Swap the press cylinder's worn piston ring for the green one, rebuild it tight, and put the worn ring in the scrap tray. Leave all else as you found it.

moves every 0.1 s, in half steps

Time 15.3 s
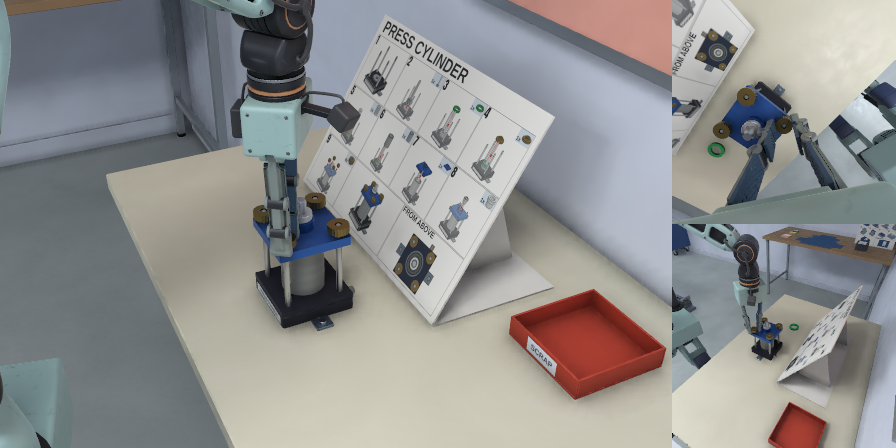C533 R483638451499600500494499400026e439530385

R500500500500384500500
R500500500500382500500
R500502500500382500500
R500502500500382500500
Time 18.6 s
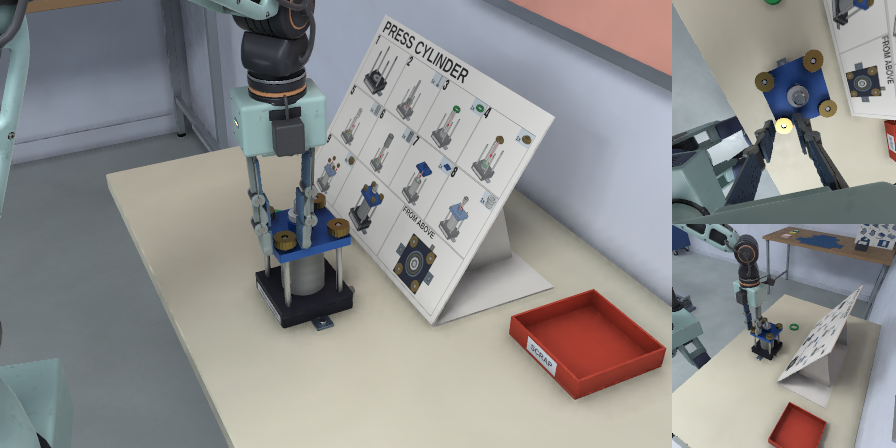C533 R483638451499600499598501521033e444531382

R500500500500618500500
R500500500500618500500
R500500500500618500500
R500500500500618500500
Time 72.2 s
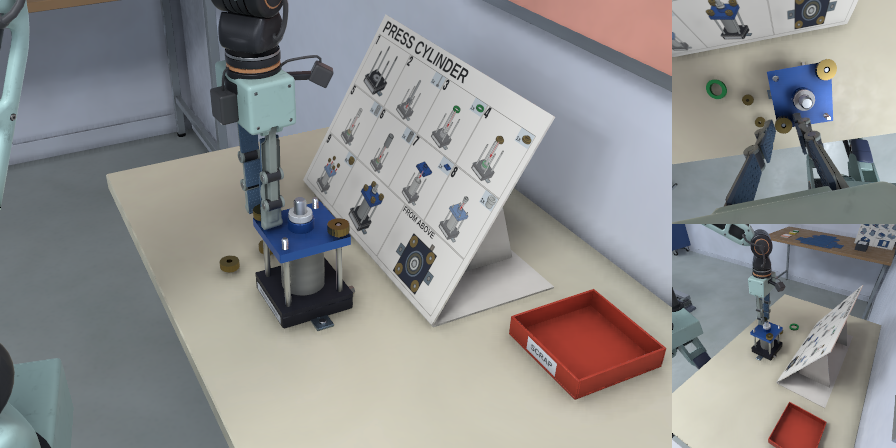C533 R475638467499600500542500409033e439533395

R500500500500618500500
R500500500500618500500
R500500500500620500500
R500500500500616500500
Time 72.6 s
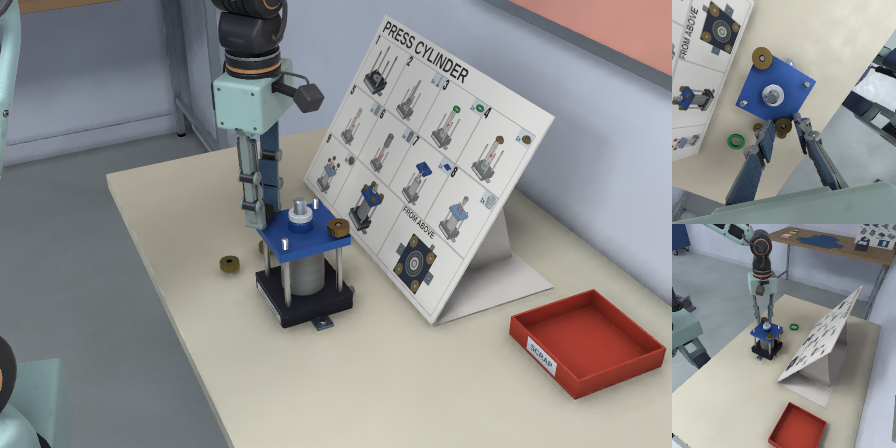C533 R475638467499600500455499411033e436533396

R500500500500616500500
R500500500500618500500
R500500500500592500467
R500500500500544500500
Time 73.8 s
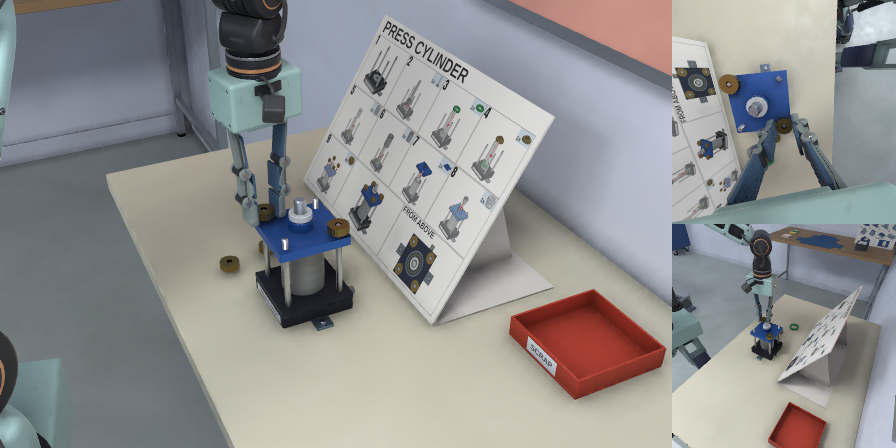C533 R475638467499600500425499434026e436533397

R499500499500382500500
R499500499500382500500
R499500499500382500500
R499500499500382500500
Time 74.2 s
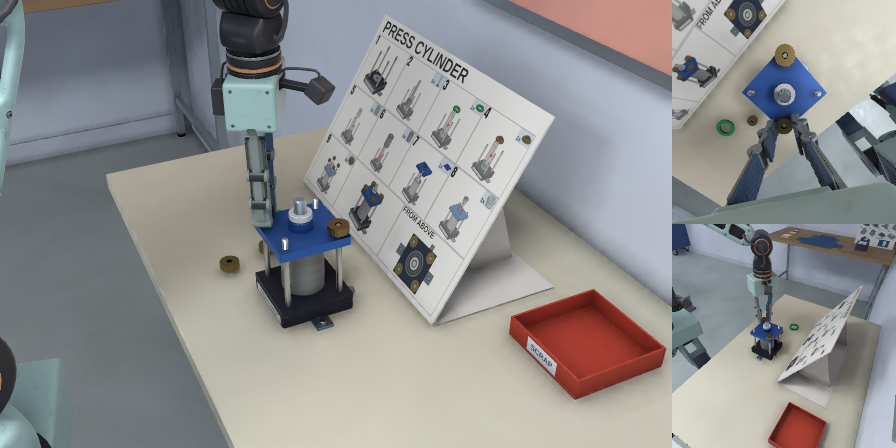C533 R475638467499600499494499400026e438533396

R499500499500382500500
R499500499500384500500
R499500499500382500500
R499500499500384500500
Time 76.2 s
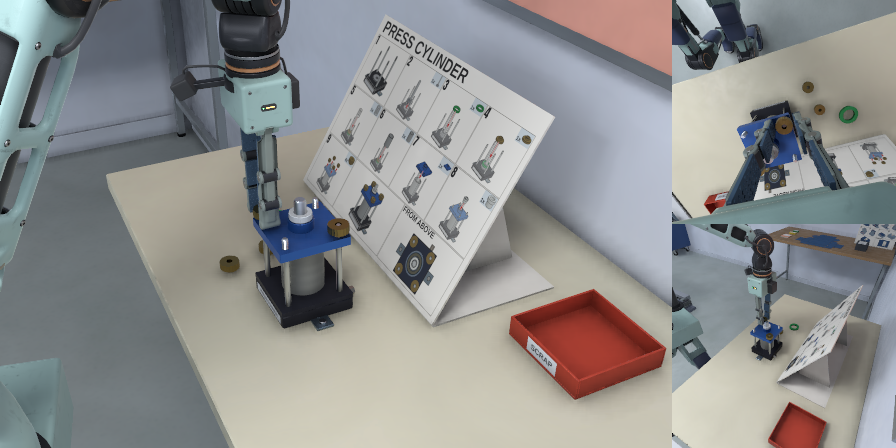C533 R475637467499600500463500593034e452536389

R500500500500608500500
R500500500500616500500
R500500500500616500500
R500500500500618500500
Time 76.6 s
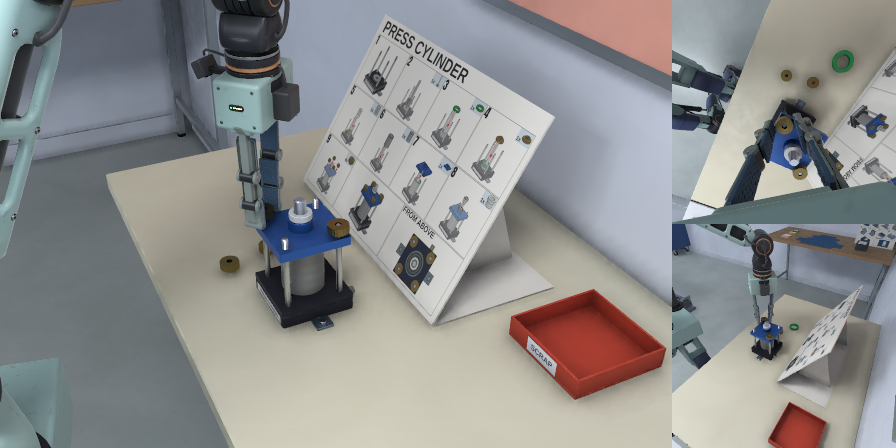C533 R475638467499600500546501589034e447534391

R500500500500618500500
R500498500500616500500
R500500500500618500500
R500500500500618500500
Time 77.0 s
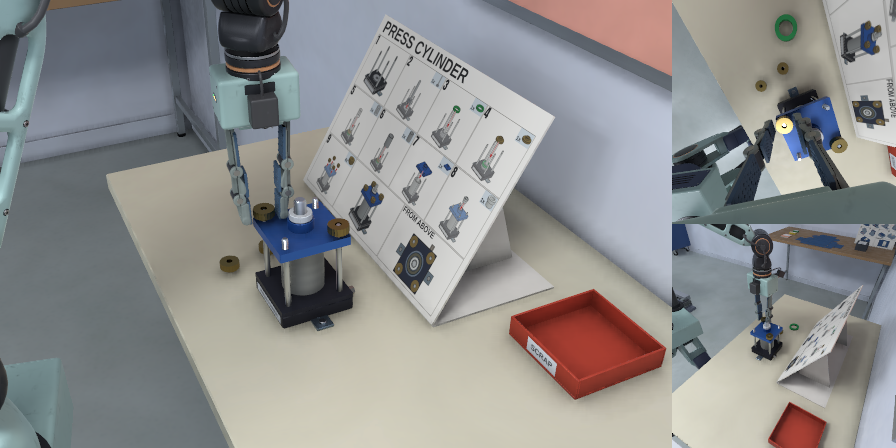C533 R475638467499600500598501521034e443533393

R500500500499618501500
R500500500500618500500
R501500499500620500500
R500500500500618500500
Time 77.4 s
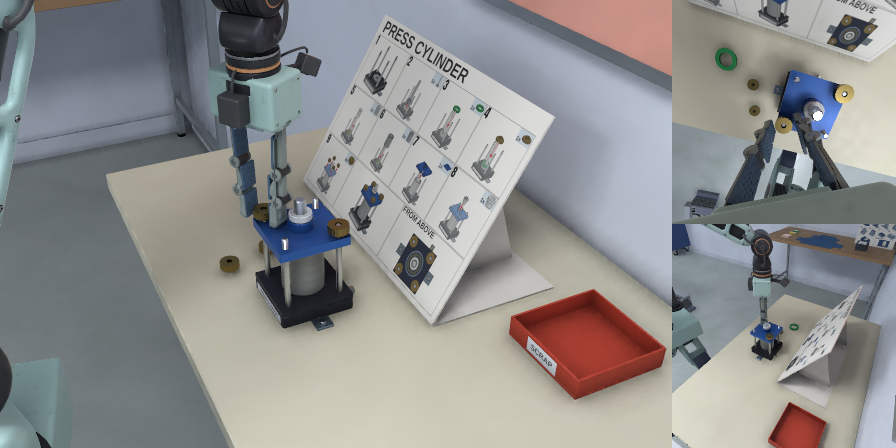C533 R475638467499600499584500445034e440533394

R501500501500618500500
R500500500500618500500
R500500500500618500500
R500500500500618500500
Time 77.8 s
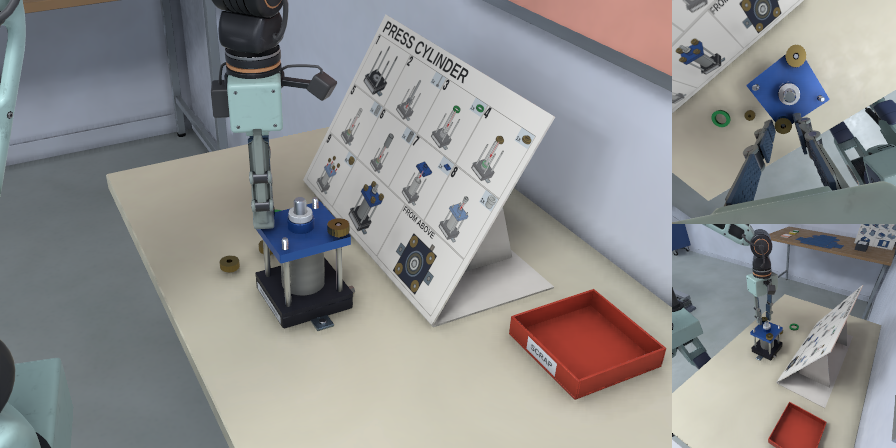C533 R475638467499600500510500400034e438533396

R500500500500616500500
R500500500500616500500
R500500500500618500500
R500500500500618500500
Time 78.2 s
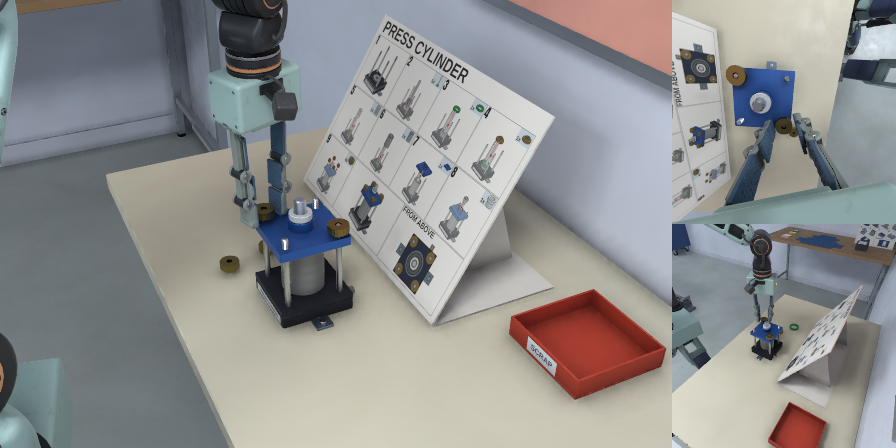C533 R475638467499600500421499438034e436533397

R500500500500592500500
R500500500500544500500
hold
hold
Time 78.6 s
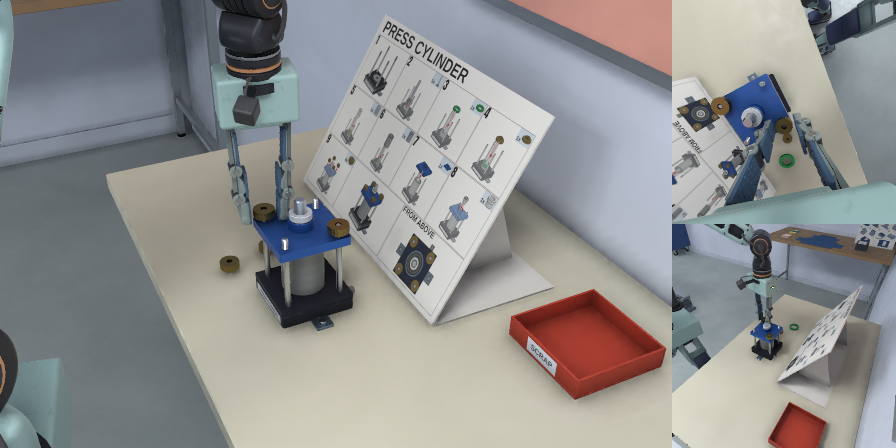C533 R475638467499600500403499476034e435533398

R500500500500500500466
hold
hold
hold
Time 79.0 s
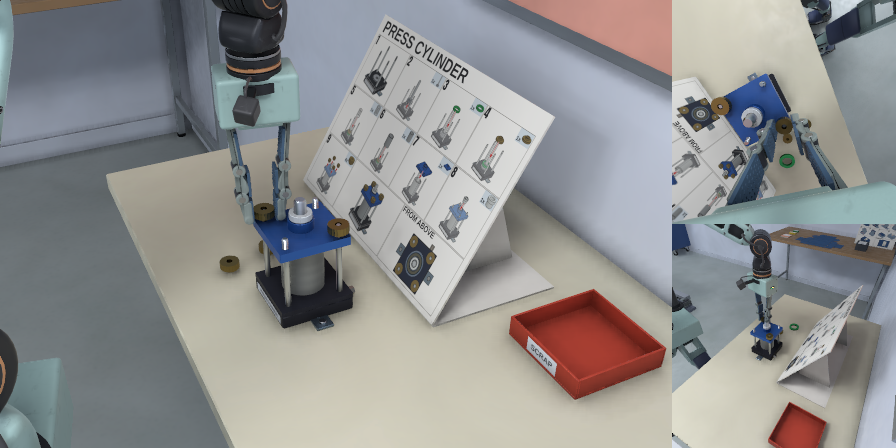C533 R475638467499600500403499476027e435533398

hold
hold
R500498500500492500500
R500498500500450500500
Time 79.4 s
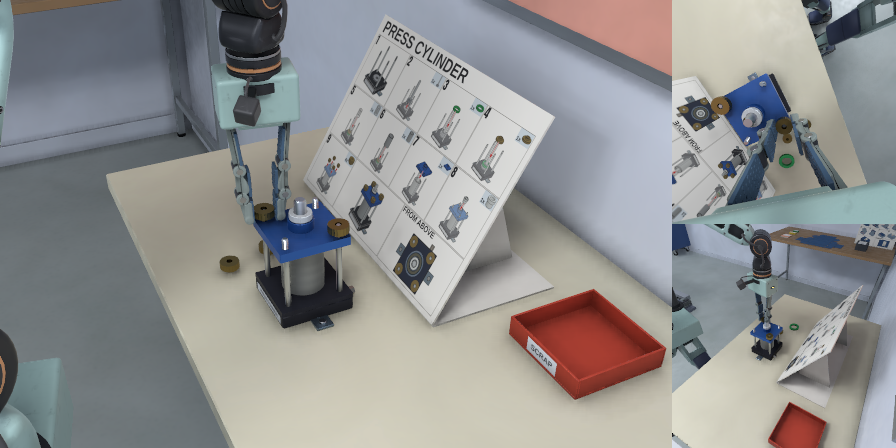C533 R475638467499600500404499474026e435533398

R500498500500406500500
R500500500500386500500
R499500499500382500500
R499500499500382500500
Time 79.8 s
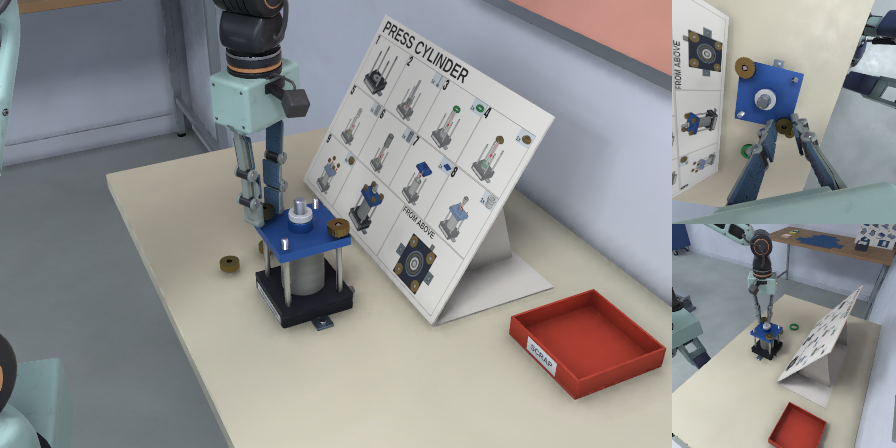C533 R475638467499600499450499413026e437533396

R499500499500380500500
R499500499500382500500
R499500499500382500500
R499500499500382500500
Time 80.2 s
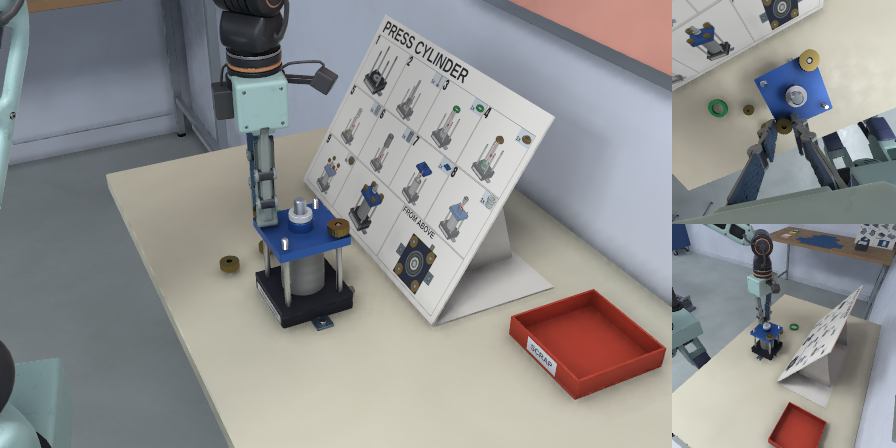C533 R475638467499600499538500407026e439533395

R499500499500382500500
R499500499500382500500
R499500499500382500500
R499500499500382500500
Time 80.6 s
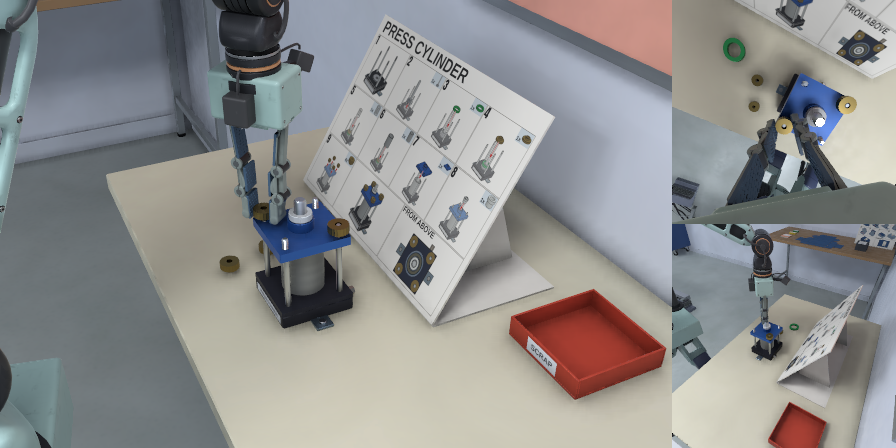C533 R475638468499600499592500460026e442533394

R500500497500382500500
R500500497500382500500
R500500497500384500500
R500500497500382500500
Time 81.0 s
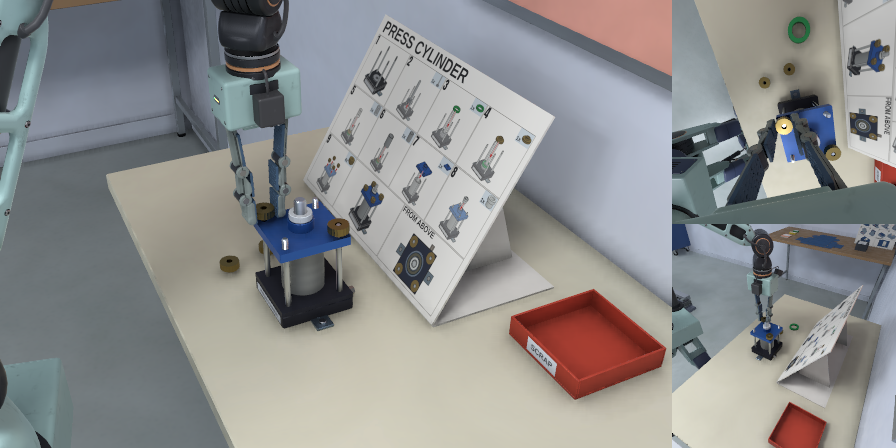C533 R475638468499600500583501556026e445534392

R500500497500382500500
R500500497500380500500
R500500497500382500500
R501500499500382500500
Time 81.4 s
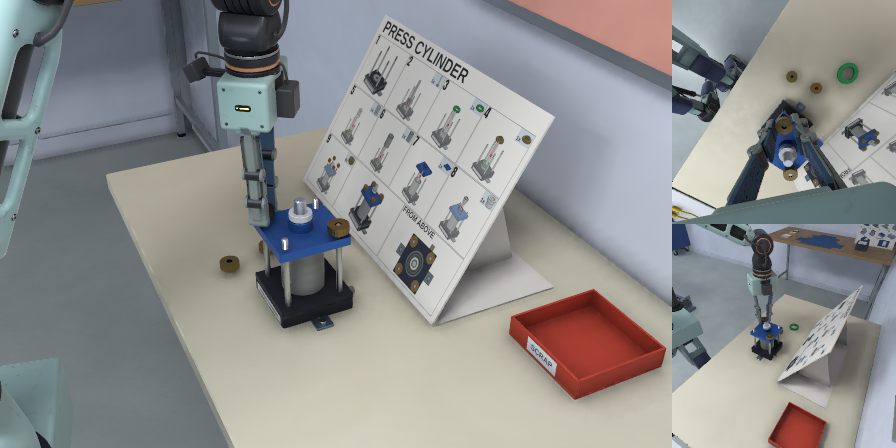C533 R475637467499600500519500598026e448534390

R500498500500390500500
R500494500499432501500
R500490500500476500500
hold
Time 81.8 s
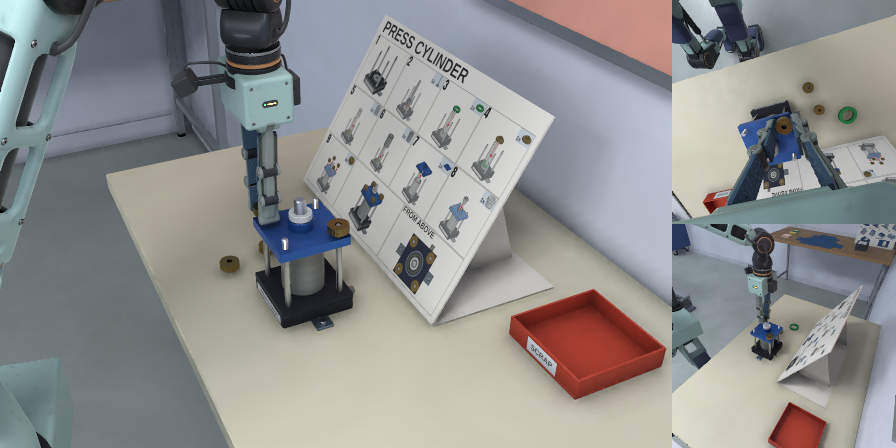C533 R475636467499600500456500590026e451535389

hold
hold
R500484500500506500500
R499470501500514500500
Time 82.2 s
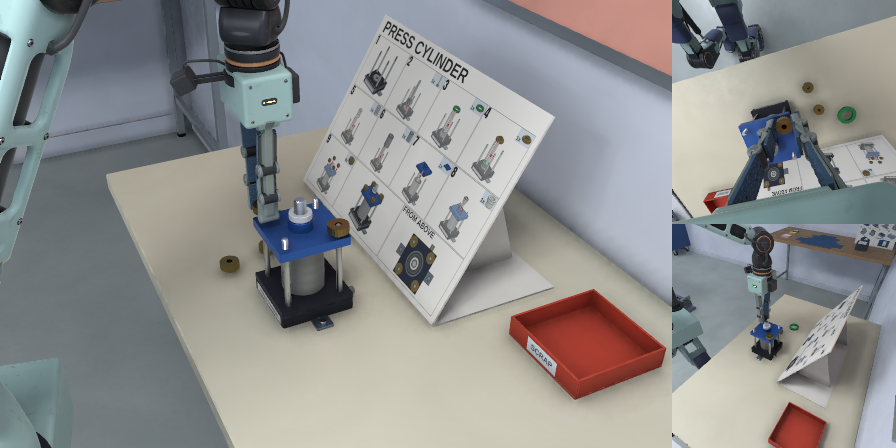C533 R475635467499600500458500591026e450535388

R494466509500522500500
R490474521499528501500
R477490544500530500500
R463510567500530500500
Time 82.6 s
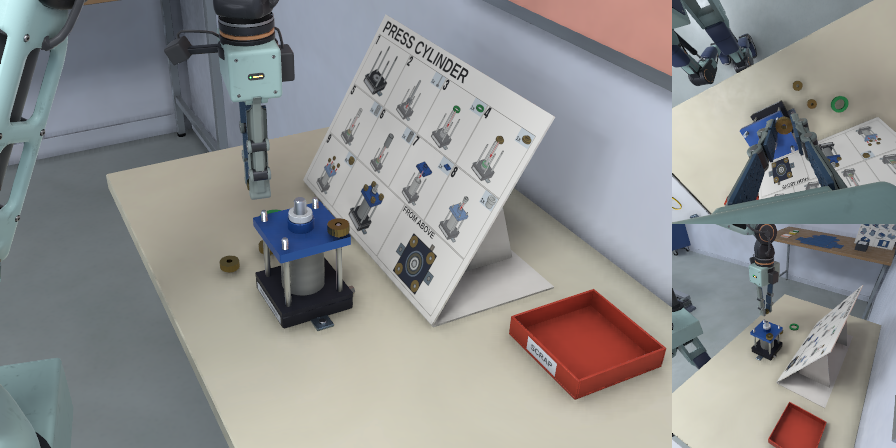C533 R472630472499600500476500597026e449535391

R459530577500530500500
R459548577500532500500
R463562570501532499500
R466572561501530499500
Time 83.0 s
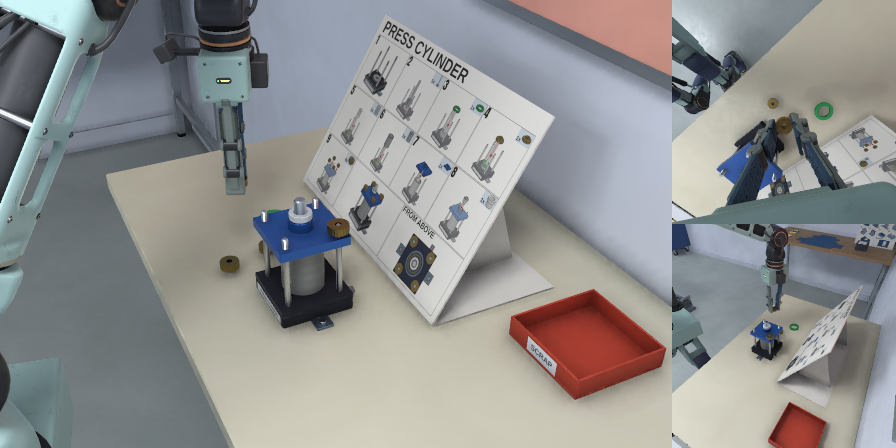C533 R464637487499600498497502600026e453543406

R474584550503530500500
R482588536503530500500
R489580520501530499500
R493568510501530499500
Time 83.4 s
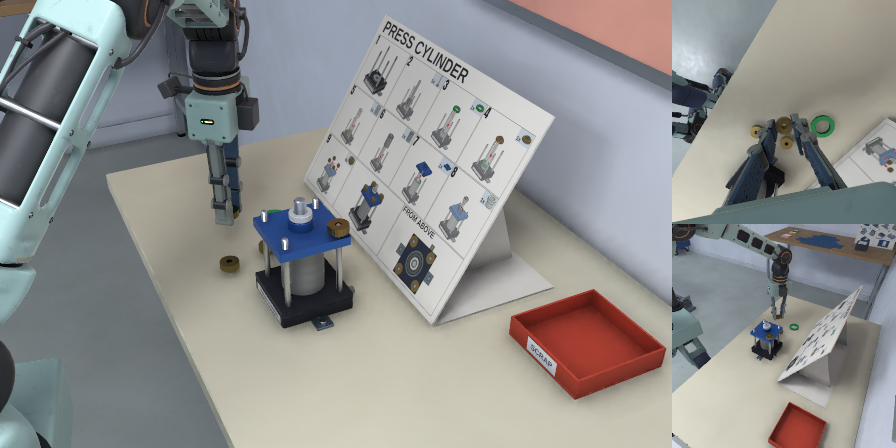C533 R459658497499600498523502597026e455550418

R499550504503530500500
R500534500503528500500
R500520500501516499500
R501514499
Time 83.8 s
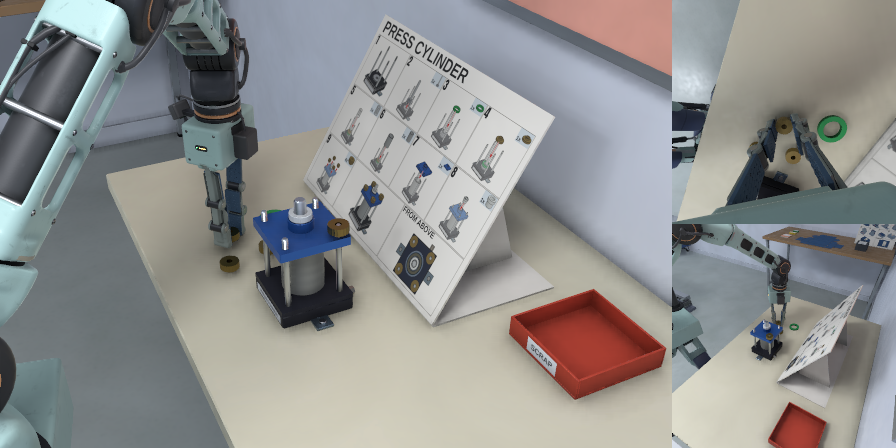C533 R458666497499600500541501591026e454552421

hold
hold
hold
R500500500500500500511
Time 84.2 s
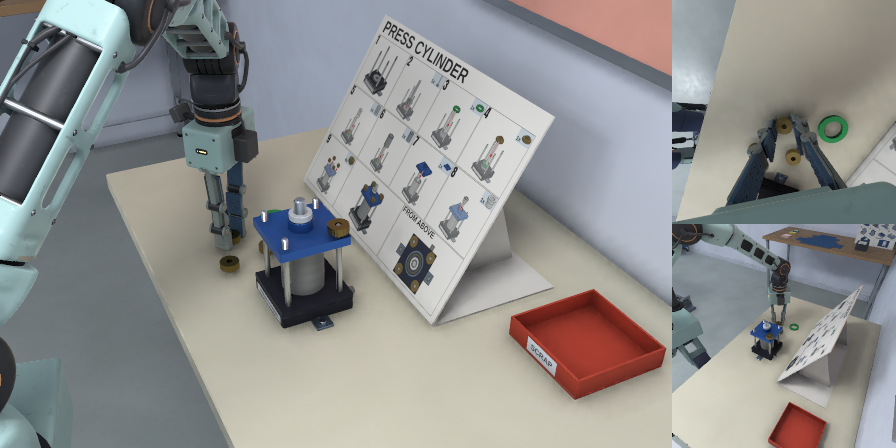C533 R458667497500600500541501591026e455553421

hold
hold
hold
R500498500500504500500
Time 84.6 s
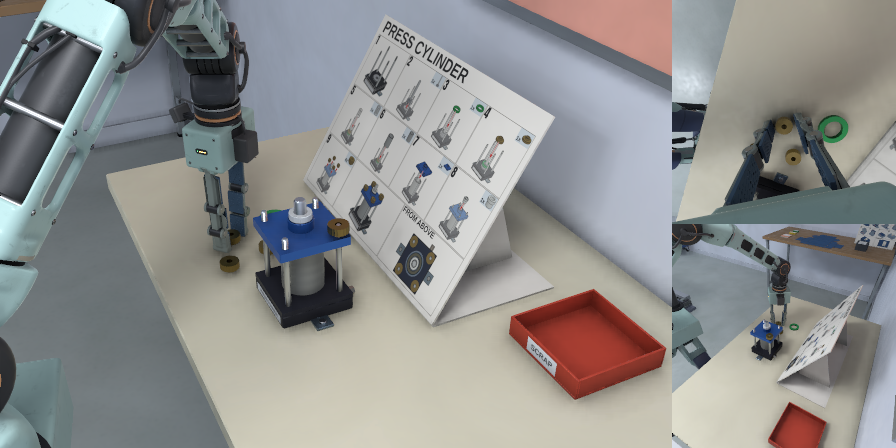C533 R458667497500600500541501591037e455553421

R500484500500520500500
R500466500500542500500
R501444499500570500500
R503430497500588500500
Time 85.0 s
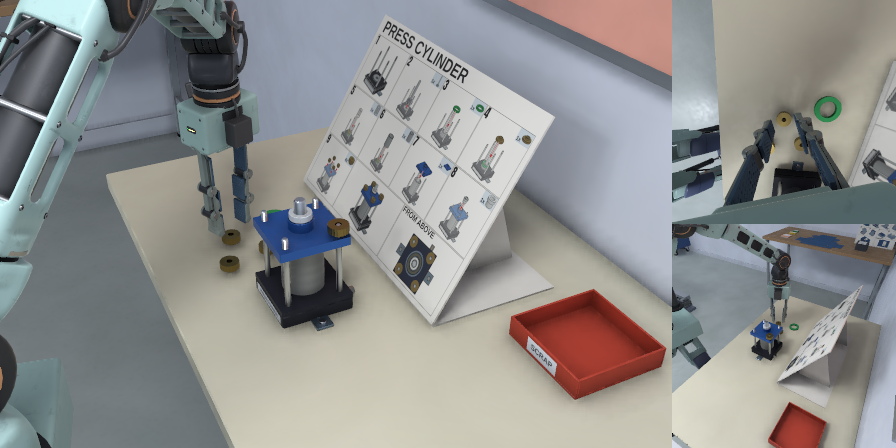C533 R459658497500600499574501568037e451549419

R508426491500596500500
R515426487500598500500
R522430480499598501500
R525434474499598501500
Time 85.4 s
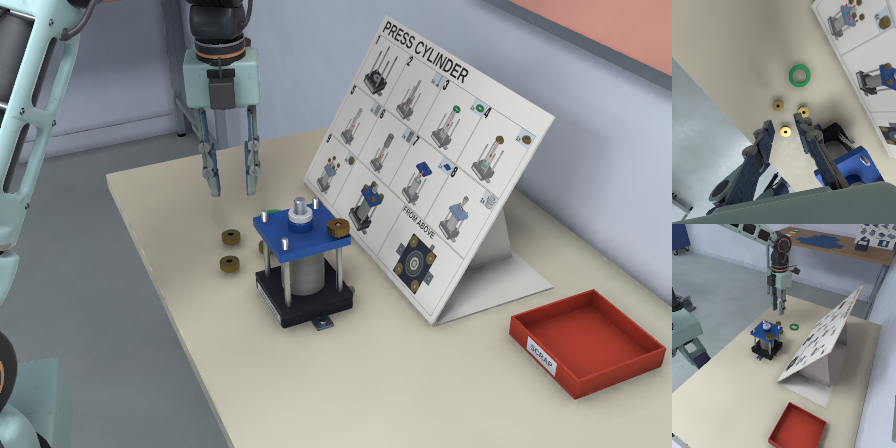C533 R463642493499600499600501499037e444543414

R532440470500598500500
R536446465500596500500
R542452460500598500500
R544456457499598499500
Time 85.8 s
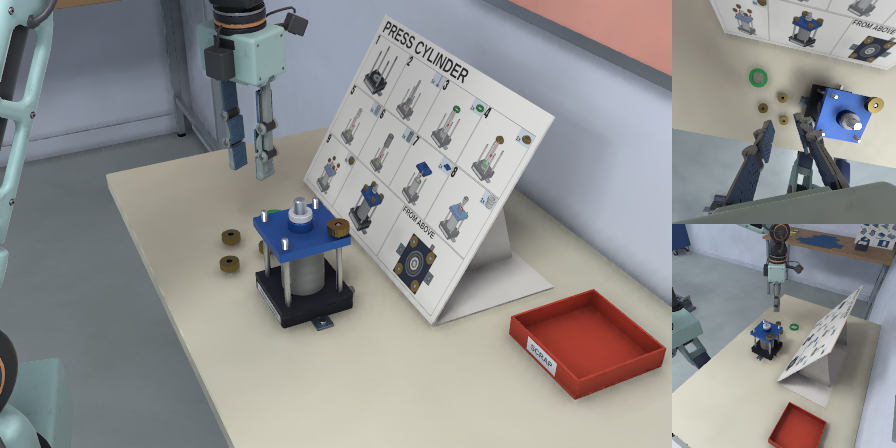C533 R471630485499600500573500431037e440538407

R547462454497598500500
R551468452499598501500
R553476451500598500500
R553480448499598499500
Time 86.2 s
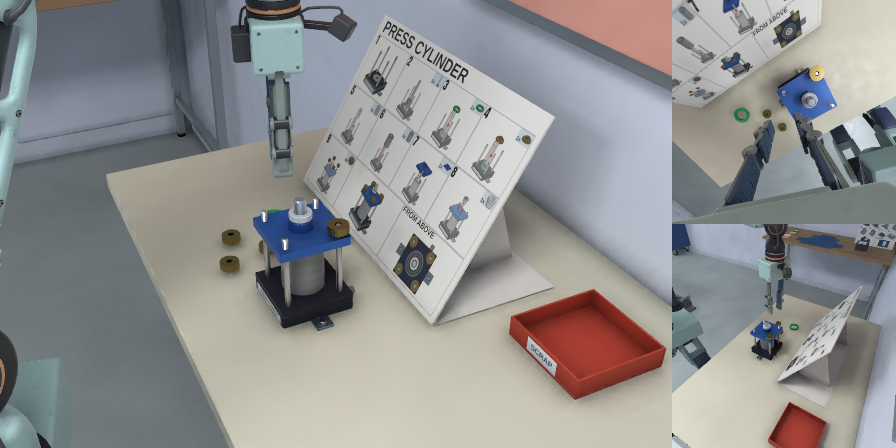C533 R482624475499600499507499400037e438535402

R553488448499596499500
R556496448500598500500
R554508450500598500500
R551520452499598499500
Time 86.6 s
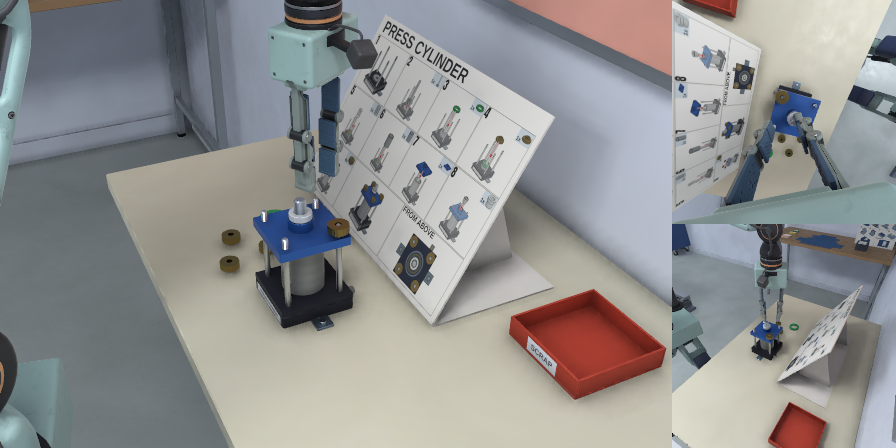C533 R494624464499600499437499422037e439534399

R539536463499598499500
R526550473500598500500
R514552486500596500500
R504546496499588499500
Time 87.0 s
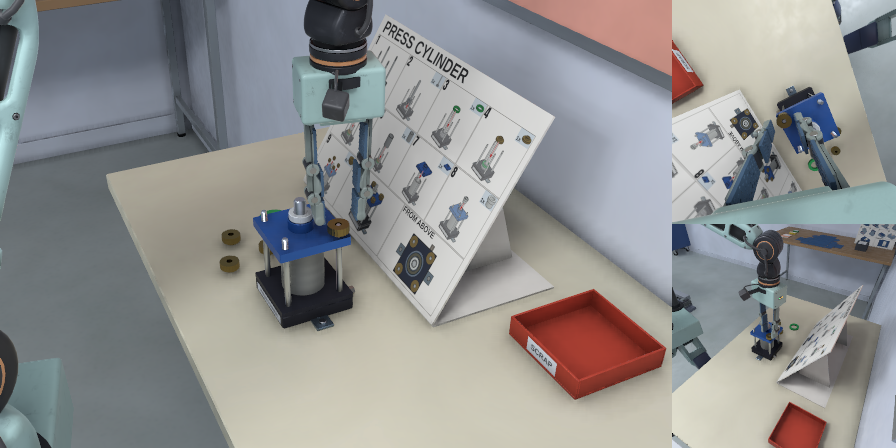C533 R500634459498600499401498484037e440535401

R499534501499556499500
R499522501500522497500
R500510500501504499500
R500502500500500500500
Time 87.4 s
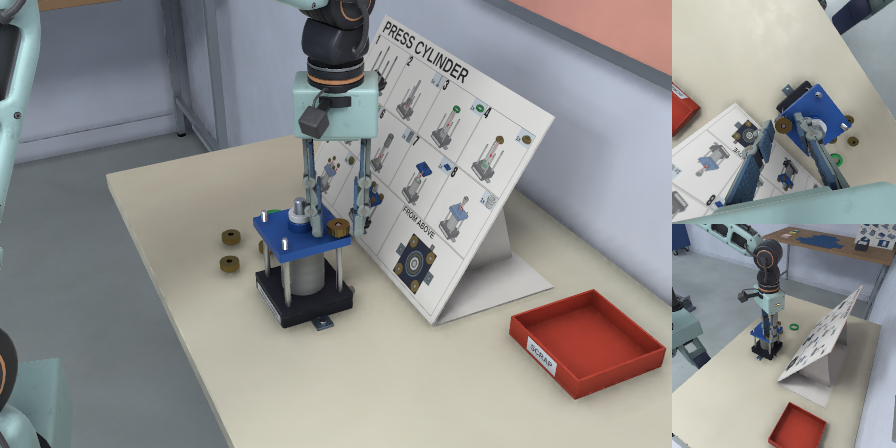C533 R499638459499600499400499502037e440536403

hold
hold
R500500500500500500463
hold
